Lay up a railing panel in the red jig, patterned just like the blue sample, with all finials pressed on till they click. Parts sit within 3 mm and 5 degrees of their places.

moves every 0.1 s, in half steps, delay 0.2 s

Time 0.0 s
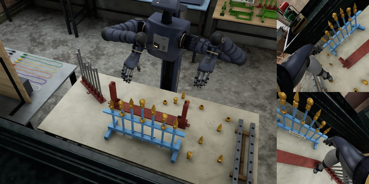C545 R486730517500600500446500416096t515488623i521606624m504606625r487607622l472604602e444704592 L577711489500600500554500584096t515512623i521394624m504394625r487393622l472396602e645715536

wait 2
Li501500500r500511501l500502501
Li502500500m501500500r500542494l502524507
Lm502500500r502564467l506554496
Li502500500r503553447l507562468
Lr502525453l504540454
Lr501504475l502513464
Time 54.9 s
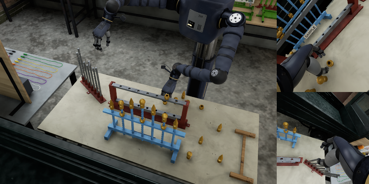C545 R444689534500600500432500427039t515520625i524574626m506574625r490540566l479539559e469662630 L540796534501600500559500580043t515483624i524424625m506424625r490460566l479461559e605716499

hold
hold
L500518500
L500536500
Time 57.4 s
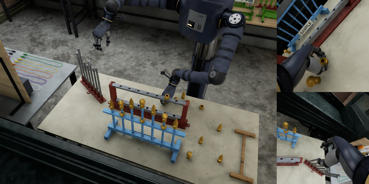C545 R444689534500600500432500427039t515520625i524574626m506574625r490540566l479539559e469662630 L540807534500600500559500581025t515473624i523434625m506433625r490460563l479461557e605722503

Lr500500497l500500498
L500496500
L500474500r500499497l500500498e498486488
L494450500e493474480
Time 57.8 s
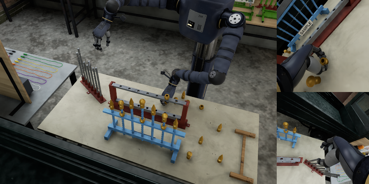C545 R444689534500600500432500427039t515520625i524574626m506574625r490540566l479539559e469662630 L540807534500600500559500581024t515473624i524435626m507433625r490460560l479460554e605722503

L476430501500504500500e483466481
L456420503500506500500r500499499l500499499e473462485
L442414506500506500500e462458489
L434412506500508500500
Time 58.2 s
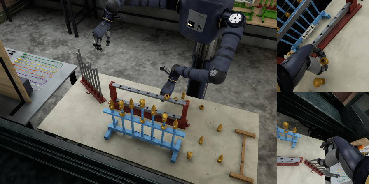C545 R444689534500600500432500427039t515520625i524574626m506574625r490540566l479539559e469662630 L536796534500600500561500580024t515473624i524435626m507433625r490459557l479460552e603717500

L430414504500510500500r500499499l500499499
L428416502500512500500e456452497
L426416497500514500500e456448499
L424416495500516500500e460448501
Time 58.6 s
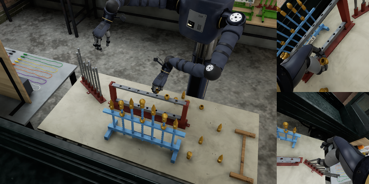C545 R444689534500600500432500427039t515520625i524574626m506574625r490540566l479539559e469662630 L522777535500600500566500575024t515473624i524435626m507433625r490458557l478458551e595708498

L422422493500518500500e462450503
L420426489500518500500e462448505
L413436479500516500500
L409446469500514502500
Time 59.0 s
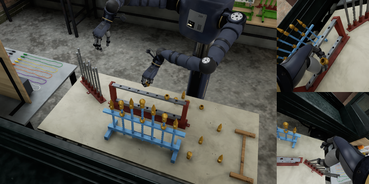C545 R444689534500600500432500427039t515520625i524574626m506574625r490540566l479539559e469662630 L503758533501600500575500566024t515473624i524435626m507433625r490458556l478458551e584695499

L410470457500510502500
L414492451
L435512458
L461522471
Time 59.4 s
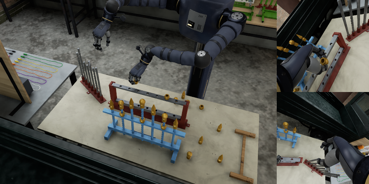C545 R444689534500600500432500427039t515520625i524574626m506574625r490540566l479539559e469662630 L486751527500600500580500560024t515473624i524435626m507433625r490458556l478458551e578690503

L483518485500500502500
hold
hold
hold
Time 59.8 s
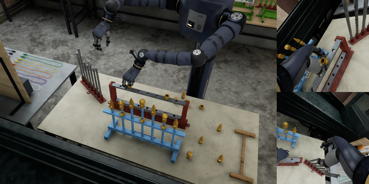C545 R444689534500600500432500427039t515520625i524574626m506574625r490540566l479539559e469662630 L478754522500600500580500560024t515473624i524435626m507433625r490458556l478458551e573691508

hold
hold
L500508500
L500512498
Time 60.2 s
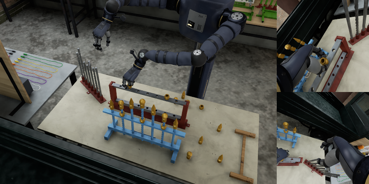C545 R444689534500600500432500427039t515520625i524574626m506574625r490540566l479539559e469662630 L478754522500600500580500560024t515473624i524435626m507433625r490458556l478458551e573692508

L500512500
L500510500t503487497i499507498m499506498r500499500
L500508500t501496499i500502499m500502499
Lt500501500i500499500m500499500r500501500
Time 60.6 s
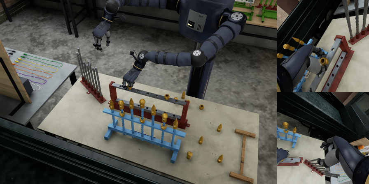C545 R444689534500600500432500427039t515520625i524574626m506574625r490540566l479539559e469662630 L478756522500600500580500560024t515473624i524435626m507433625r490458556l478458551e573693508

Lt500502500i500498500m501497500r500501500
Lt500503500i500497500m500496500
Lt500504500i500496500m500496500
Lt500504500i500494500r500500503l500502503
L500498500r500501504l501503505
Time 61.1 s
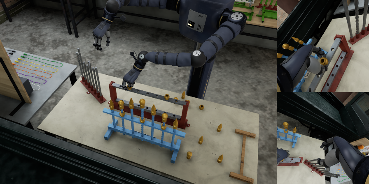C545 R444689534500600500432500427039t515520625i524574626m506574625r490540566l479539559e469662630 L478757521500600500580500560029t515476624i524432626m507431625r490458556l478458551e573693509

Lm500499501r500501508l500501503
Ll501501505
hold
Lr500500502l501501504
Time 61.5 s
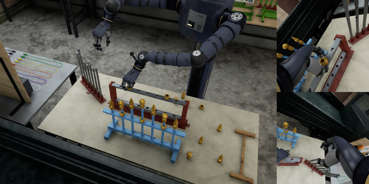C545 R444689534500600500432500427039t515520625i524574626m506574625r490540566l479539559e469662630 L478757521500600500580500560037t515480624i524427626m507428625r491459561l478460555e573693509

Lr500500502l500500502
hold
Ll500500501
L500494500t500503500i499497500m500497500
L500472500
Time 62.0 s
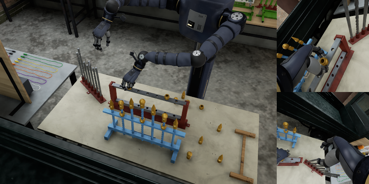C545 R444689534500600500432500427039t515520625i524574626m506574625r490540566l479539559e469662630 L478757521500600500580500560038t515480624i524426626m507427626r490459566l479461559e573693509

L504450500
L518446503500498500500
L538454507500496498500
L569470514500492498500
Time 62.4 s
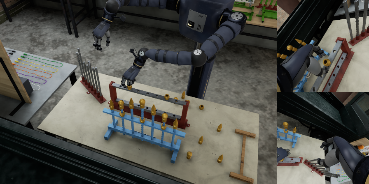C545 R444689534500600500432500427039t515520625i524574626m506574625r490540566l479539559e469662630 L479750521500600500580500560043t515482624i523424626m507424626r490459566l479461560e574691507

L595488517500490500500e550496452
L607504518500490500500e560504452
L609514516500490498500e559510460
L607526514502490498500e559518466
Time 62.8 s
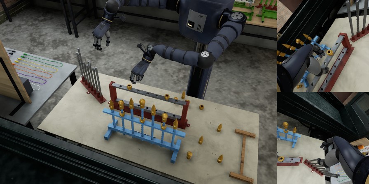C545 R444689534500600500432500427039t515520625i524574626m506574625r490540566l479539559e469662630 L494745524499600500576501565044t515483624i523423626m507424626r490459566l479461560e581688499

L604534510502492498500e561522470
L602542507500494498500e563526474
L602548503500494498500e565528478
L600554501e567530482
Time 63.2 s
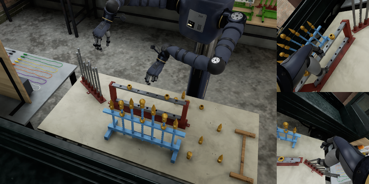C545 R444689534500600500432500427039t515520625i524574626m506574625r490540566l479539559e469662630 L517750527499600500572501569044t515483624i523423626m507424626r490459566l479461560e594692491

L596556499500498498500e569528484
L592560497500498498500e572528488
L590562495500496500500e574526489
L592562495e576524493
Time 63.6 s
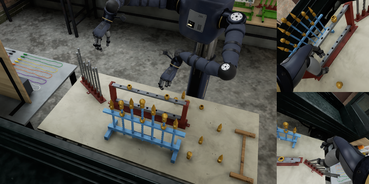C545 R444689534500600500432500427039t515520625i524574626m506574625r490540566l479539559e469662630 L538761526500600500570500571044t515483624i523423626m507424626r490459566l479461560e609698487

L594560493500496500500e578522497
L594558493500496498500e578520501
L594556493500496498500e578514503
L596554495502494500500e578510507
